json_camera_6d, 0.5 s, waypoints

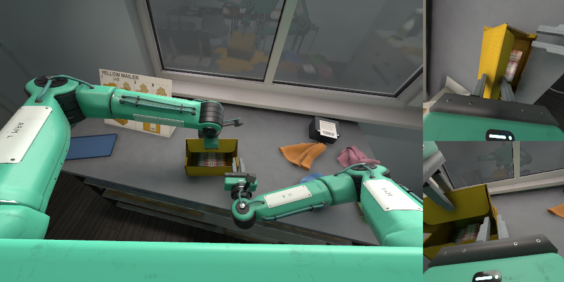R 104 82 648, 3 -67 74, 100 4 -1, 16. L 1 3 654, 1 33 94, 1 94 -33, 32. Base. Head 1 50. Camera 678, 0 -64 -77
{"right": {"position": [0.104, 0.082, 0.648], "rotation": [0.021, -0.744, -0.668, 0.999, 0.035, -0.008], "gripper": 0.016}, "left": {"position": [0.001, 0.003, 0.654], "rotation": [1.000, -0.016, -0.009, 0.012, 0.943, -0.334], "gripper": 0.032}, "base": [0.000, 0.000, 0.000], "head": [0.017, 0.874]}

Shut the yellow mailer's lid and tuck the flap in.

{"right": {"position": [0.209, 0.060, 0.656], "rotation": [-0.268, -0.763, -0.588, 0.959, -0.154, -0.236], "gripper": 0.030}, "left": {"position": [0.000, 0.046, 0.667], "rotation": [1.000, -0.013, -0.003, 0.013, 0.992, -0.129], "gripper": 0.072}, "base": [0.000, 0.000, 0.000], "head": [0.018, 0.874]}
